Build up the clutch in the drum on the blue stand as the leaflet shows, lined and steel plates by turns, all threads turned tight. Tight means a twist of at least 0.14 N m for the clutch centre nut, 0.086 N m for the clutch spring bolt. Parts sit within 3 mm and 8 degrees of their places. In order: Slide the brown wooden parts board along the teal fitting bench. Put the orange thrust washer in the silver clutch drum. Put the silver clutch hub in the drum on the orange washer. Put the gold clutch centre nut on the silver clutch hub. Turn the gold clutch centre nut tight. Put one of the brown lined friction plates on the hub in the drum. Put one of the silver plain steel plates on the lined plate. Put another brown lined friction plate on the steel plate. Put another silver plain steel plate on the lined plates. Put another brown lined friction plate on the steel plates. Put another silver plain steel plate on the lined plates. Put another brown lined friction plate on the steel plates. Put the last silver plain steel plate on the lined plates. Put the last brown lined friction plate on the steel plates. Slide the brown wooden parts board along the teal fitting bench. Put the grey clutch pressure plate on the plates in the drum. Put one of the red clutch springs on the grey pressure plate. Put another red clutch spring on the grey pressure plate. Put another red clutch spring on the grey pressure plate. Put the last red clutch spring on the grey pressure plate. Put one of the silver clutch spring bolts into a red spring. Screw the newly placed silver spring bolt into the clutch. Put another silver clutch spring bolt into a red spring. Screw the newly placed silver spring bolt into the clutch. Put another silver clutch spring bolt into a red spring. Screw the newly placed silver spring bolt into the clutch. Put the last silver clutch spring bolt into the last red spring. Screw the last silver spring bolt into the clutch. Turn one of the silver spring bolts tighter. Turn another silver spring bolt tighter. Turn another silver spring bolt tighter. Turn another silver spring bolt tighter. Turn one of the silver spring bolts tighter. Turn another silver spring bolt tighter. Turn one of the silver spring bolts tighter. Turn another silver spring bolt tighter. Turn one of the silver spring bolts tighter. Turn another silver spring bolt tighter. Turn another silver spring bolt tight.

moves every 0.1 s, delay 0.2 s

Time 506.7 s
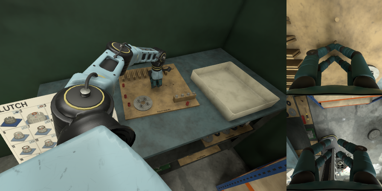C549 R615591227500600500525500403015t519484631i519515631m481516631r481484631e596549154 L519652407500600500525500403000t518507630i519496630m481495630r481507630e476566352 E558549

L497501502t500494497i500507496m500507496r500491495
Lt500504500i500495500m500496500r500502499
L497499502t501511501i500487502m500487502r500511501
L496491500t501511501i500486502m500486502r500512501
L495480496500499500500i500491502m500491502
L488470482500496500500t500514500i500484500m500484500r500518500
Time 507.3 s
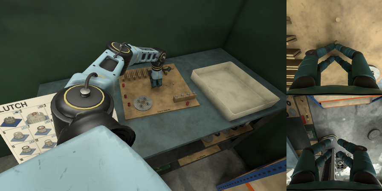C549 R615591226500600500525500403015t519484631i519515631m481516631r481484631e596549153 L519652407500600500525500403007t518513631i519490630m481490630r481511630e475566351 E558549

L479467465500492500500t500523500i500475500m500476500r500524500
L468474447500489500500t500532500i500465500m500466500r500533500
L461484435500486500500t500537500i500461500m500461500r500537500
L459497431499485500500t500528499i500469499m500469499r500530499
